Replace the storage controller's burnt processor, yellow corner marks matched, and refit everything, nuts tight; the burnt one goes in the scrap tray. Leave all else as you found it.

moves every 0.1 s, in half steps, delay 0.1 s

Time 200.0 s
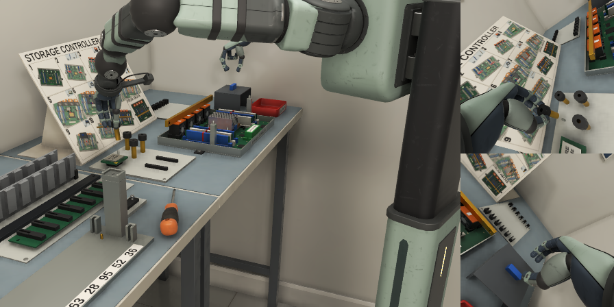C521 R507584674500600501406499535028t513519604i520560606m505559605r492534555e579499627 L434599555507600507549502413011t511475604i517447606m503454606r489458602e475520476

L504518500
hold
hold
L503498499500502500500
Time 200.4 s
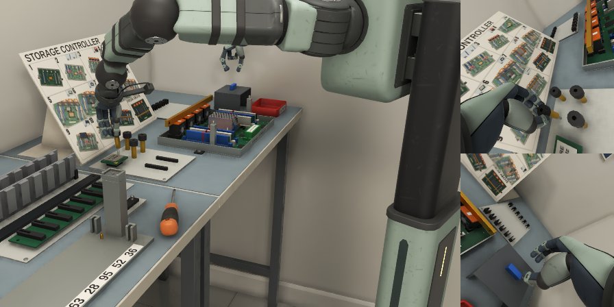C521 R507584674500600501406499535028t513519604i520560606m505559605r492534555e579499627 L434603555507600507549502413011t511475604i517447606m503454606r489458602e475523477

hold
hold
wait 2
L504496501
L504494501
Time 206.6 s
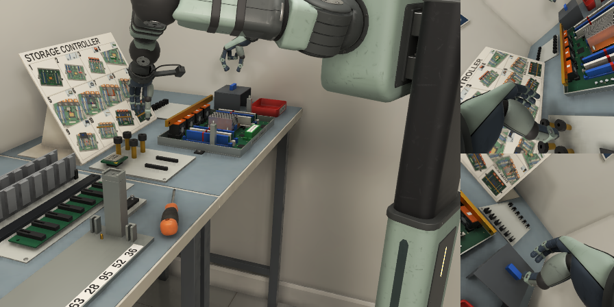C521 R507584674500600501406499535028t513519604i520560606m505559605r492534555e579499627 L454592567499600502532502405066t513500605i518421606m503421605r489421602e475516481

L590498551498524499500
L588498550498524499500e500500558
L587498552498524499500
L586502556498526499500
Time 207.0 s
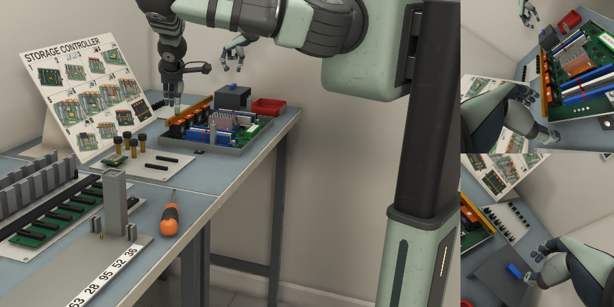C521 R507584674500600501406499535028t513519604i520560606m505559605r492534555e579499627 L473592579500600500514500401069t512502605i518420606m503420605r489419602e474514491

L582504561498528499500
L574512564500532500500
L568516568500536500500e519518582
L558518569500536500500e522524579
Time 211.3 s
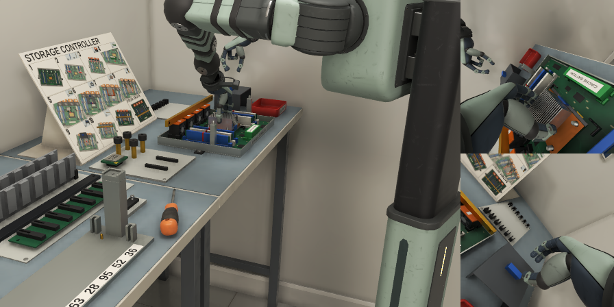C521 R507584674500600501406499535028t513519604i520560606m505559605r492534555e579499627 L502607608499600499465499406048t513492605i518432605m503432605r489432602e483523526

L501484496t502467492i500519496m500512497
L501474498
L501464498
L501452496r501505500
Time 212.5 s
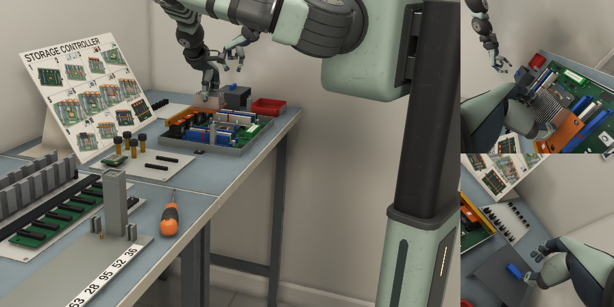C521 R507584674500600501406499535028t513519604i520560606m505559605r492534555e579499627 L491587588500600499465499406046t513491605i518432605m503432605r490432602e477509505

L453498410500500500500
L453496410
L453496410t500467492
L453496410
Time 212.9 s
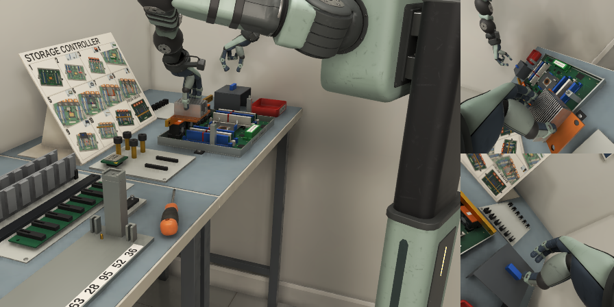C521 R507584674500600501406499535028t513519604i520560606m505559605r492534555e579499627 L480587568500600500465500406046t513491605i518432605m503432605r490432602e475510484

L451498409
L454508412
L458524418
L468544437
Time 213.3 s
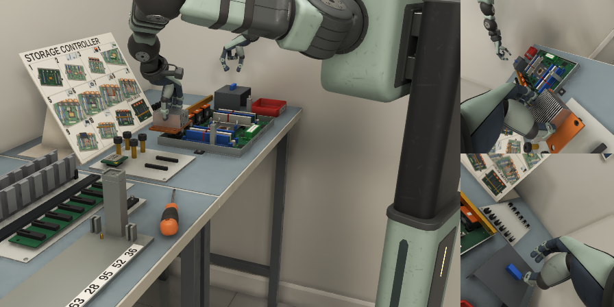C521 R507584674500600501406499535028t513519604i520560606m505559605r492534555e579499627 L469589548500600500465500406046t513491605i518433605m503432605r490432602e478512468

L484566464e496534492
L495566485e491532512
L501550496
L504524501
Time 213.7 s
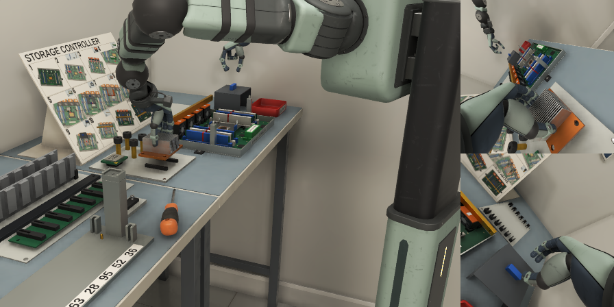C521 R507584674500600501406499535028t513519604i520560606m505559605r492534555e579499627 L465603541501600499465500406046t513491605i518433605m503432605r490432602e478519464

L504508500
hold
hold
hold
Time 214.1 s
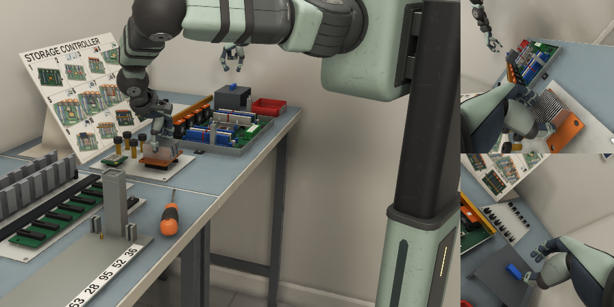C521 R507584674500600501406499535028t513519604i520560606m505559605r492534555e579499627 L466605541500600499465500406046t513491605i518433605m503432605r490432602e478520465

hold
L504494501
L505494504
hold
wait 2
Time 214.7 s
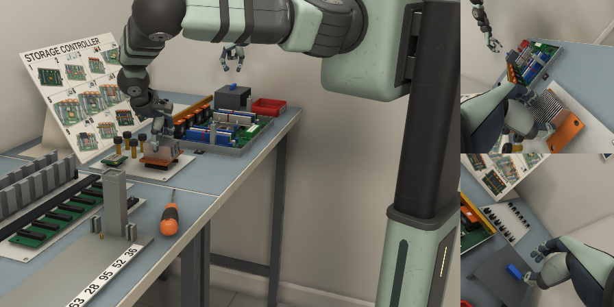C521 R507584674500600501406499535028t513519604i520560606m505559605r492534555e579499628 L466605542500600499465500406046t513491605i518433605m503432605r490432602e478520465

L503498499
L502500501501502503500
L502504501
L503508499
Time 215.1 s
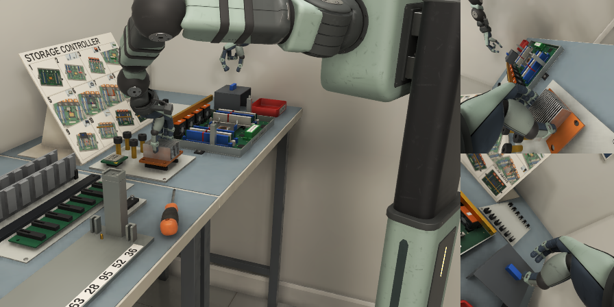C521 R507584674500600501406499535028t513519604i520560606m505559605r492534555e579499627 L465606542499600500464500407046t513491605i518433605m503432605r490432602e478520466

L503508499
L503506499t499467491m501511498
hold
hold
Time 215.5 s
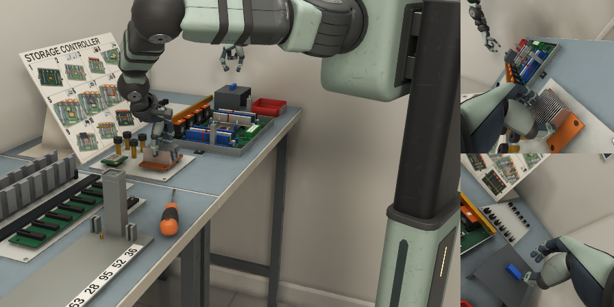C521 R507584674500600501406499535028t513519604i520560606m505559605r492534555e579499628 L465608542499600500464500407046t512491605i518433605m503432605r490432602e477521466

hold
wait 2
L503498499t502467492i499517497
hold
hold
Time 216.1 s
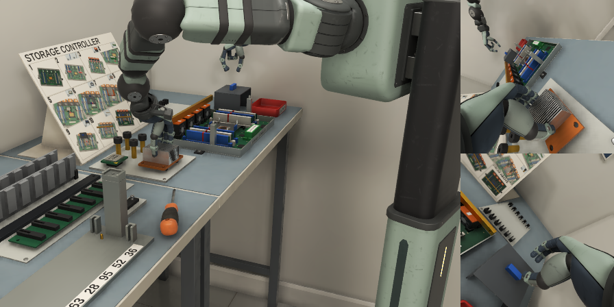C521 R507584674500600501406499535028t513519604i520560606m505559605r492534555e579499628 L465608542499600500464500407046t511491604i518433605m504432605r490432602e477521466

L503500497t502475495i500513498m500509498r500504499
Lt500491500i500505500m500503500r500501500
Lt500501500i500499500m500499500r500499500
hold
L503500499i500499500m500499500r500499500
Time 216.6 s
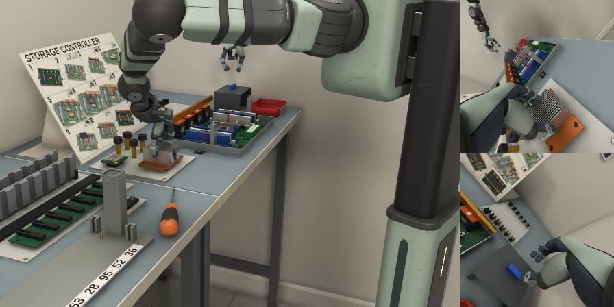C521 R507584674500600501406499535028t513519604i520560606m505559605r492534555e579499628 L466608542499600500464500407049t511493605i518431605m504431606r490431602e477521466

Lt500501500i500499500m500499500r500499500
Lt500502500i500497500m500497500r500497500
Lt500506500i500493500m500494500r500494500
Lt501507500i500491500m500491500r500491500
Lr500492500
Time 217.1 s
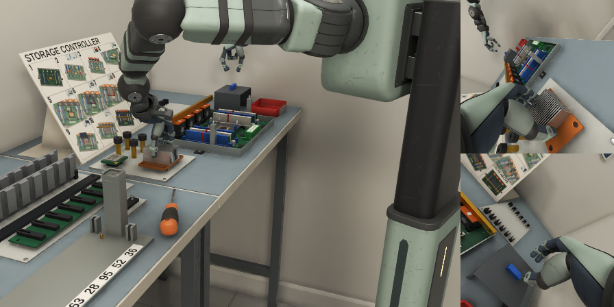C521 R507584674500600501406499535028t513519604i520560606m505559605r492534555e579499627 L466609541499600500464500407058t511497605i518426605m504426606r489426603e477521466

Lt501503500i500497500m500496500r500496500
Lt501500500
L503496499
L503486499
L503472499
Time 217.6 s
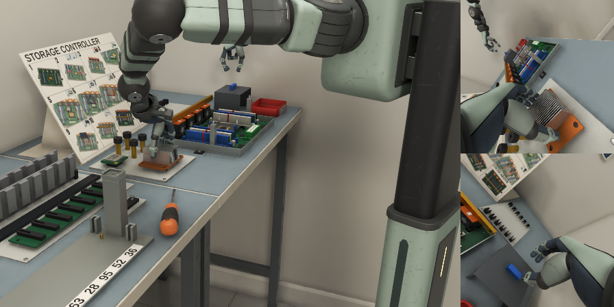C521 R507584674500600501406499535028t513519604i520560606m505559605r492534555e579499627 L466609541499600500464500407067t512500605i518421605m504421606r489421603e477521466

L502452501
L502442501
L503448499
L503464499
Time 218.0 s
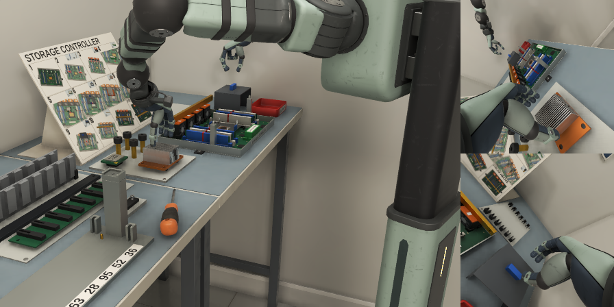C521 R507584674500600501406499535028t513519604i520560606m505559605r492534555e579499628 L465600542499600500464500407066t512500605i518421605m504421606r489421603e479517464

L502480501
hold
hold
hold
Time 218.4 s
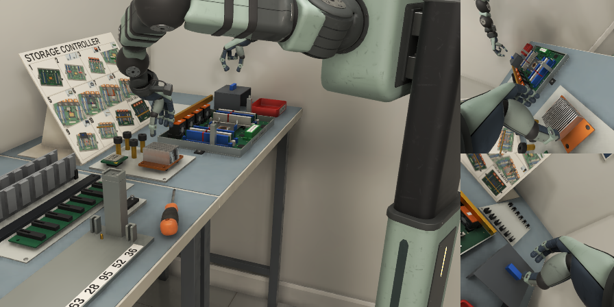C521 R507584674500600501406499535028t513519604i520560606m505559605r492534555e579499628 L466595542499600500464500407066t512500605i518421605m504421606r489421603e479516463

L505490508500494500500t500497500i500503500m500503500r500502500
L511482521500484500500t500493500i500506500m500506500r500506500
L520484544500468500500t500490500i500510500m500509500r500509500
L529490566500452500500t500489500i500511500m500511500r500511500
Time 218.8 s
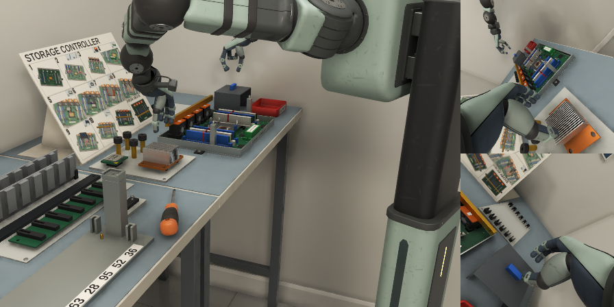C521 R507584673500600501406499535028t513519604i520560606m505559605r492534555e579499628 L467593545499600500472500404058t513496605i518425605m504425606r489424603e479515463

L534496581500444500500t500489500i500511500m500511500r500511500
L535496588500438500500t500490500i500511500m500512500r500511500e481496574
L537498589500436500500t500491500i500505500m500506500r500505500
L537498589500436500500t500497500i500505500m500506500r500506500
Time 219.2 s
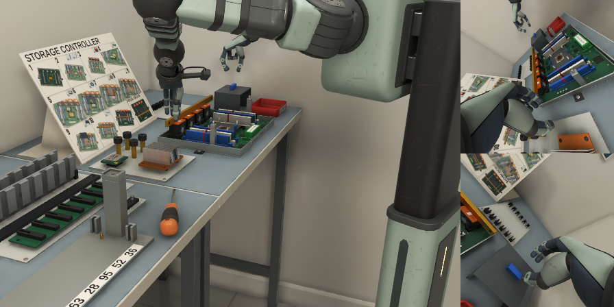C521 R507584674500600501406499535028t513519604i520560606m505559605r492534555e579499627 L473592563499600499516499401033t513484605i518439606m504438606r489437603e476514473

L535498588500436500500t500497500
L535500588500436500500t500498499i500504499m500503499
L537502589500436500500t501488497i500508498m500505498e535492663
L538504591500436500500t500499500i500501500m500500499e553506661
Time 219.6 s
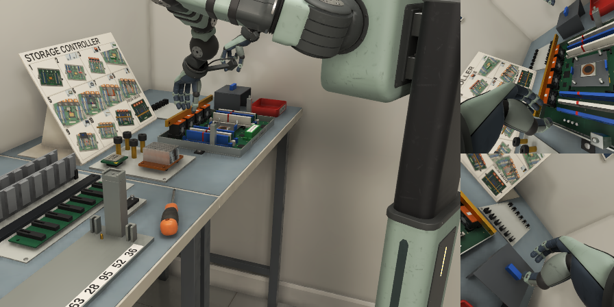C521 R507584674500600501406499535028t513519604i520560606m505559605r492534555e579499627 L480592582499600498559499419024t513480604i518443605m504443605r490441603e477509502

L539516589502440501500i500498501
L539528585502446501500i500496501m500498501
L536538575500458500500
L530542562500468500500
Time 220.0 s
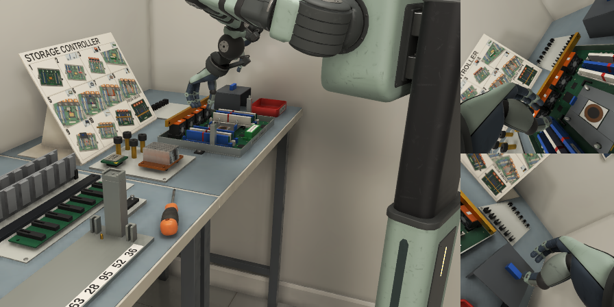C521 R507584674500600501406499535028t513519604i520560606m505559605r492534555e579499627 L488597602500600499587500451024t513479604i518443605m504442605r490442603e491513535

L520536544502478501500
L512524526502486501500
L505510510
L502502501
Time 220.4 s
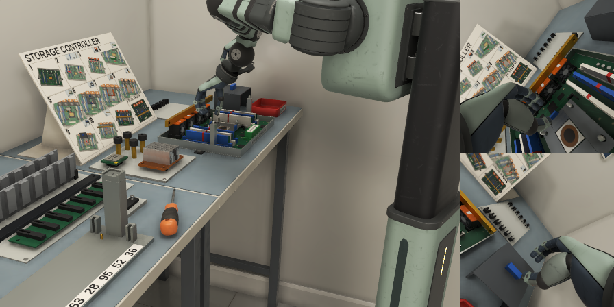C521 R507584674500600501406499535028t513519604i520560606m505559605r492534555e579499627 L492604611500600499594500465024t513479604i518442605m504442605r490442603e504521549

hold
hold
L501498496
hold
L500502496
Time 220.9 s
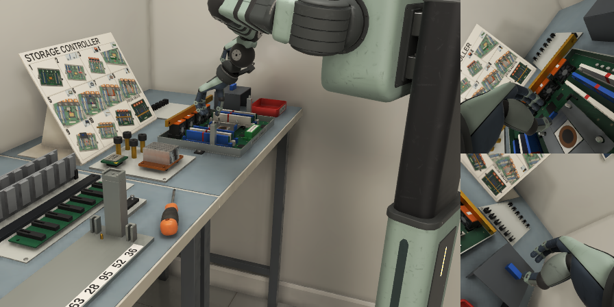C521 R507584674500600501406499535028t513519604i520560606m505559605r492534555e579499627 L492604612500600499594500465024t513479604i518442605m504442605r490442603e505522550

L500510496
L500522496
L500530496
L500528496
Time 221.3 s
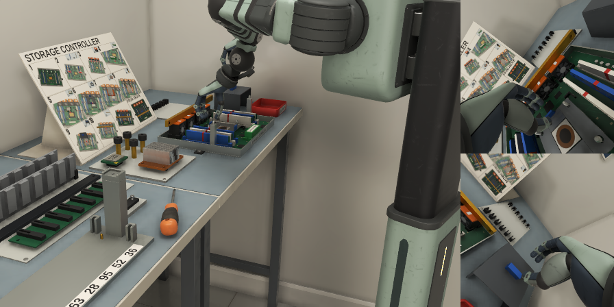C521 R507584674500600501406499535028t513519604i520560606m505559605r492534555e579499627 L492608611500600499594500465024t513479604i518442605m504442605r490442603e505524550

L500524496499500502500
L501516496
hold
hold
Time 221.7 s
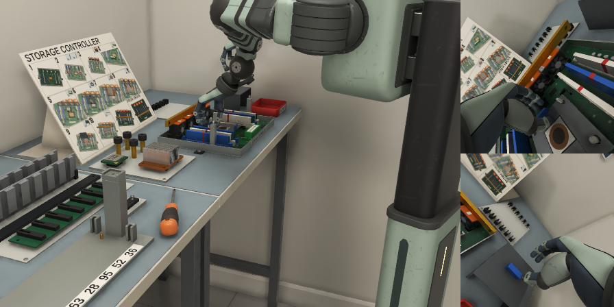C521 R507584674500600501406499535028t513519604i520560606m505559605r492534555e579499627 L492612611499600498594501465024t513479604i518442605m504442605r490442603e506527551

hold
hold
hold
L498498495
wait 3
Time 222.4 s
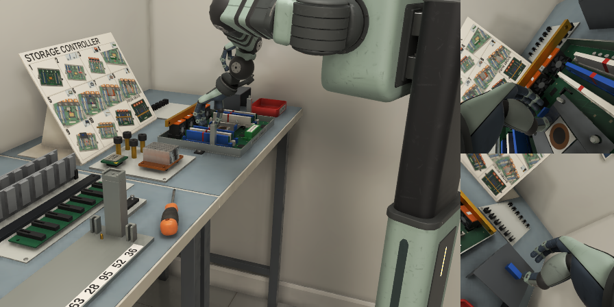C521 R507584674500600501406499535028t513519604i520560606m505559605r492534555e579499627 L491612611499600498594501465024t513479604i518442605m504442605r490442603e506527551

Lt500496500i500504500m500504500r500505500
Lt500494500i500505500m500505500r500506500
Li500505500m500505500r500506499
Lt500495500i500505500m500505500r500506499
Lt500496500i500505500m500505500r500506500
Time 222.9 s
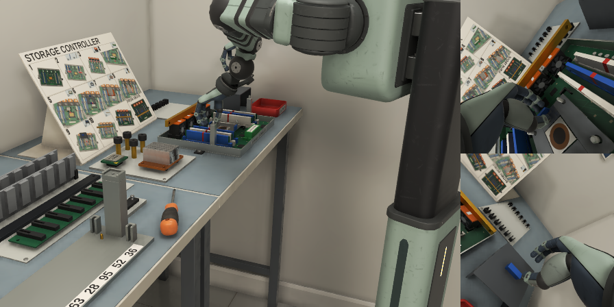C521 R507584674500600501406499535028t513519604i520560606m505559605r492534555e579499627 L491612611499600498594501465014t513474605i518447605m504447605r490447602e506527551

Lt500496500i500505500m500505500
Lt500495500i500506500m500506500r500505500
Lt500495500i500506500m500506500r500506500
Lt500495500i500506500m500506500
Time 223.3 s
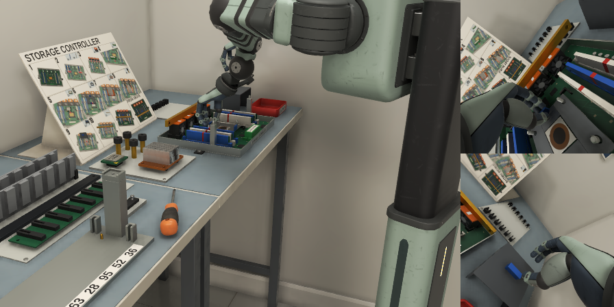C521 R507584674500600501406499535028t513519604i520560606m505559605r492534555e579499627 L491612611499600498594501465004t513470605i518453606m504453606r489454602e506527551

Lt501492497i499505498m500502498r500506500
Lt503477489i499513493m500506495
Lt505465478i498520488m500510493
Lt506464476i498521487m501512493
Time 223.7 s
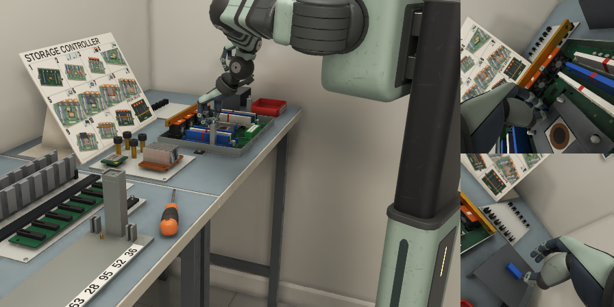C521 R507584674500600501406499535028t513519604i520560606m505559605r492534555e579499627 L491612611499600498594500465000t513466604i519456605m503455605r489460602e506527551

Lt505465477i497522488
L500492496
L500484496
L497478497i499523487
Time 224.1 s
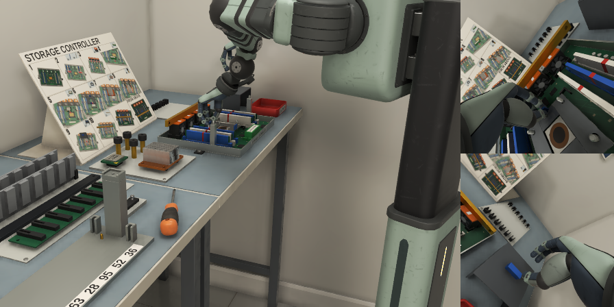C521 R507584674500600501406499535028t513519604i520560606m505559605r492534555e579499627 L492612611499600498594501465000t512465604i517456605m501456604r489460602e506527551

L497474497
L498468495
L500462496
L498448495
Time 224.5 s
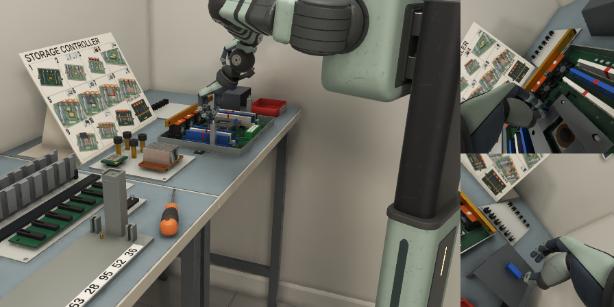C521 R507584674500600501406499535028t513519604i520560606m505559605r492534555e579499627 L492606611499600498594501465000t512465604i517456605m501456604r489460602e505523550

L498430493e498450493
L488430474e492428480
L472448443e476424461
L460472419e456446445
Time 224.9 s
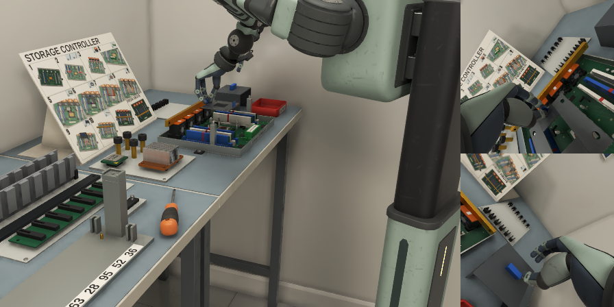C521 R507584674500600501406499535028t513519604i520560606m505559605r492534555e579499627 L489593607498600499594501465000t512465604i517456605m501456604r489460602e503512547

L451488409e444466432
L450498406
L451500407
L451498409
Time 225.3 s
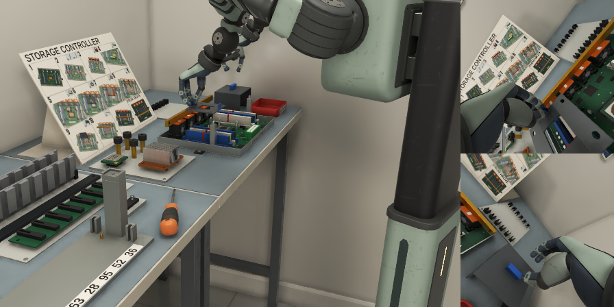C521 R507584674500600501406499535028t513519604i520560606m505559605r492534555e579499627 L479591588499600499594501465000t512465604i517456605m501456604r489460602e493502533

L453498410
L453498408
L451498409t505466478m503513493e463504405
L451500409
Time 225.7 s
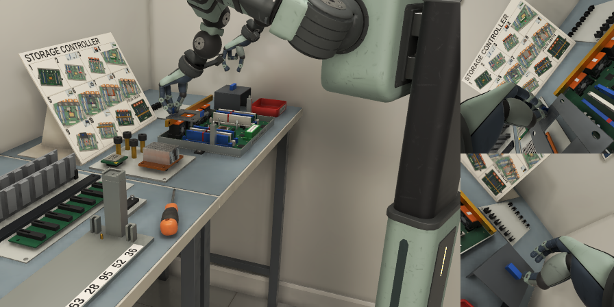C521 R507584674500600501406499535028t513519604i520560606m505559605r492534555e579499627 L468591568499600499594501465000t512465604i517456605m501456604r489460602e483499515

L451498409
L454506417t504466478m500512494
L461522428
L475532448
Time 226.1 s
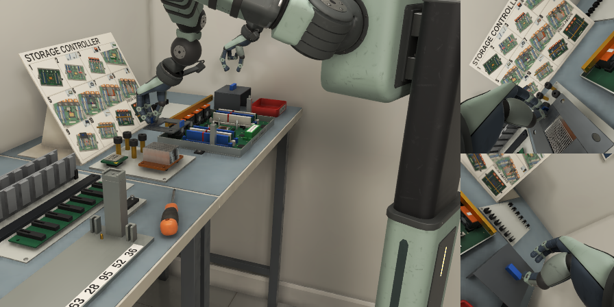C521 R507584674500600501406499535028t513519604i520560606m505559605r492534555e579499627 L458593550499600499594500465000t512465604i517456605m505455605r489460602e478501492

L488532474
L496524492
L502510501
hold
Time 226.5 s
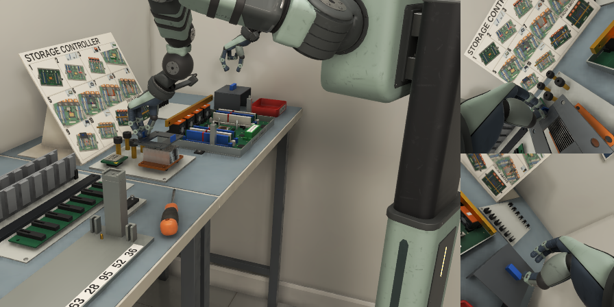C521 R507584674500600501406499535028t513519604i520560606m505559605r492534555e579499627 L455599544500600498594500465000t512465603i517456605m506455605r489460602e476506485

hold
hold
hold
hold
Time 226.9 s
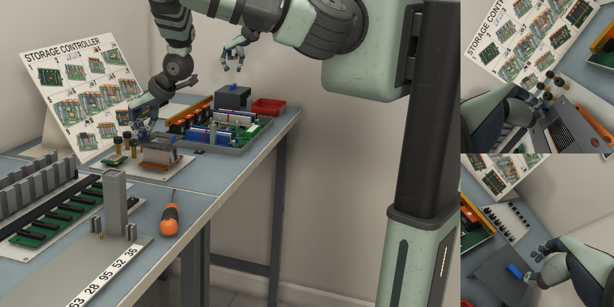C521 R507584674500600501406499535028t513519604i520560606m505559605r492534555e579499627 L455599544499600498594500465000t512465603i517456605m506455605r489460602e476506486

L504498501t506466479m499513493
L506498502
hold
hold
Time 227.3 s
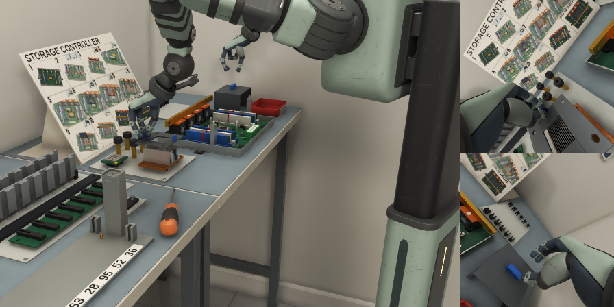C521 R507584674500600501406499535028t513519604i520560606m505559605r492534555e579499627 L455599545499600498594500465000t512465604i517456605m501456605r489460602e476506486

hold
L503504499503506499500
L504510501506510500500
L503512499504508500500
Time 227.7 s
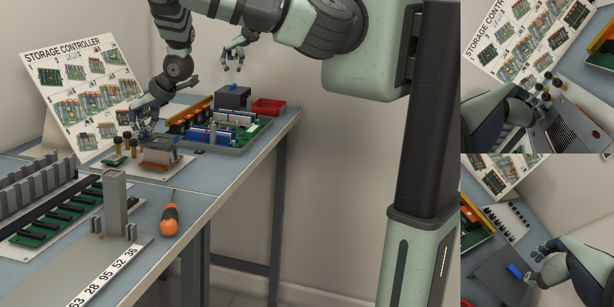C521 R507584674500600501406499535028t513519604i520560606m505559605r492534555e579499627 L456600545500600500593500462000t512466604i517456605m501456605r489460602e476506485

L503512499
L503510499
L502508501
L503504499
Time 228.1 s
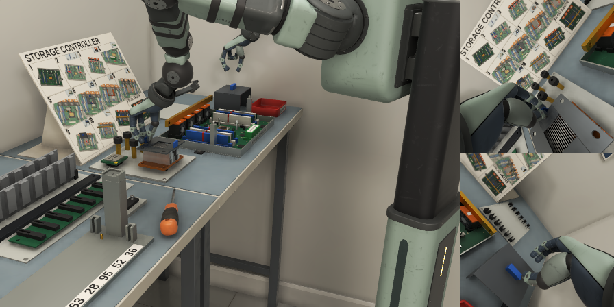C521 R507584674500600501406499535028t513519604i520560606m505559605r492534555e579499627 L456603545500600501592501460000t512466604i517456605m501456605r489460602e476508483

hold
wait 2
Rt500499500i500501500
Rt500493501i499508501m500493497
Rt499483502i496519501m499480481
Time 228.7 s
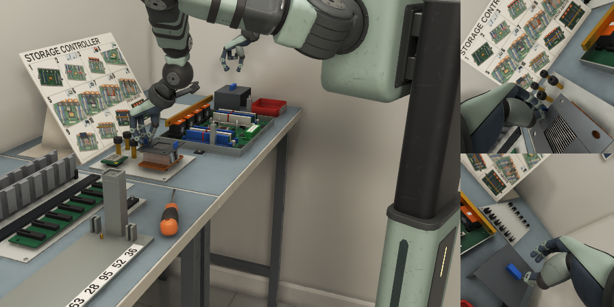C521 R507584674500600501406499535029t513519604i520560606m505559605r492534555e579499627 L456603545500600501592501460000t512466604i517456605m501456605r489460602e476509484

Rt500475500i495525499m500479468
Rt500477498i495521497m499486466
Ri498512497m500495475 Lt505466478i499523486m503512492
Ri497505498m501500489
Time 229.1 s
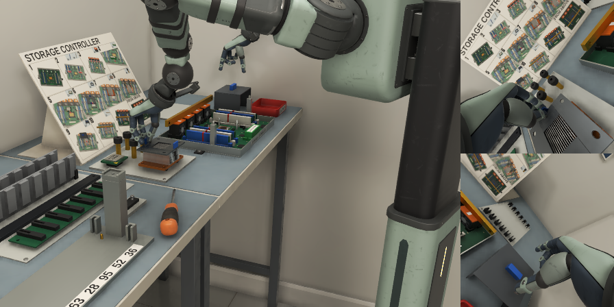C521 R507584674500600501406499535052t513497605i516584606m504538575r492534555e579499627 L456603545500600501592501460000t512466604i517456605m501456605r489460602e476509484

Rm501499495
Rm501499498 Lm500512494
Rt500507501i499497501m500499498 Lt502481491i499512494m499506497
R503496499t500510498i500494501 Lt501500500i500499500m499501500
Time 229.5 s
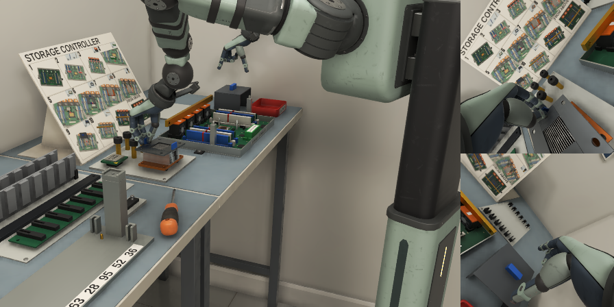C521 R507584674500600501406499535060t513490603i513588604m505537564r492534555e579499627 L456603545500600501592501460000t512466604i517456605m505455605r489460602e476509484

Rt500513493i500491497 L502496501t500501500m499500500r500499500
R503496499t500512488i500489492 Li501499500e498506499
R502498490t500506493i500490488 L503488499t500500499m500499500r500498500
R502500473t500503495i500497494 L501472496i500499500m500499499r500498500
